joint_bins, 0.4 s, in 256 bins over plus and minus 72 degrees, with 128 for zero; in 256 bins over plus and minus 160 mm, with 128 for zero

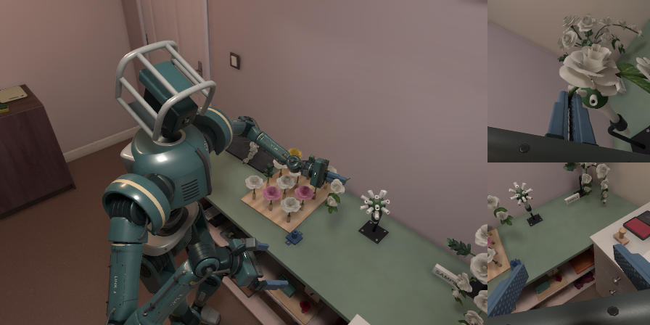R joints 24 48 -4 136 69 -75 6, 438 -176 412, 63 59 -51, 68 -73 0, 110. L joints 0 64 -19 108 -63 -19 46, 550 364 316, 99 -16 4, 1 -22 -97, 4. Torso joints 484. Base. Camera 554 -680 1147, -30 73 -61, 92 39 2

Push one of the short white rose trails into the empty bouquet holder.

128 128 128 128 128 128 128 255 161 105 89 123 155 95 64 1 128 128 128 128
